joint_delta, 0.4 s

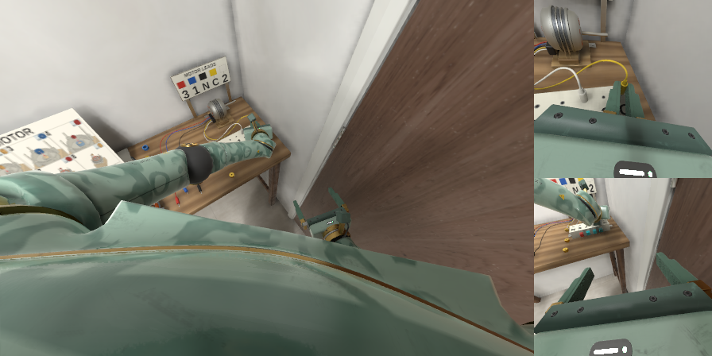R joints -37 -2 -10 119 56 -23 114, 311 -98 131, 84 42 -34, 49 -86 15, 110. L joints 48 1 -83 32 -7 -63 -48, 635 177 65, 83 37 -41, 41 -91 0, 10. Torso joints 457. Base. Camera 92 12 673, 43 9 -90, 19 -98 0

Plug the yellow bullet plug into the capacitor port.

R501499501500499498501500 L502471488437485534514490 B500500500
